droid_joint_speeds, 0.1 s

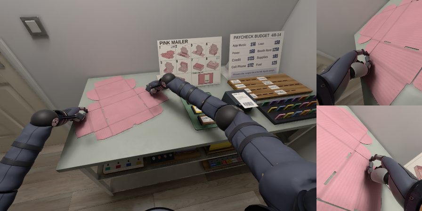R joints 64 19 -62 56 48 -48 16, 752 -115 799, 12 4 -99, 94 33 13, 0, tips 32 78 95, 29 111 119, 5 40 64, -10 37 59, -22 38 55. L joints 28 38 -23 98 31 -67 21, 616 290 799, 13 -1 -99, -99 6 -13, 0, tips 33 -78 94, 29 -111 119, 5 -40 64, -10 -38 59, -22 -37 55. Torso joints 615. Base. Head -12 45. Camera 131 -16 1330, 70 -14 -70, -20 -98 0

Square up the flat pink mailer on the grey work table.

[-0.19, 0.43, 0.03, 0.77, 0.01, -0.26, 0.11, 1.00, 0.000, 0.000, 0.000, 0.000, 0.000, 0.000, 0.000, 0.000, 0.000, 0.000, 0.000, 0.000, 0.000, 0.000, 0.000, -0.08, 0.18, 0.04, 0.16, 0.39, -0.07, -0.25, 1.00, 0.000, 0.000, 0.000, 0.000, 0.000, 0.000, 0.000, 0.000, 0.000, 0.000, 0.000, 0.000, 0.000, 0.000, 0.000, 0.000, 0.000, 0.000, 0.00, 0.00, 0.00]
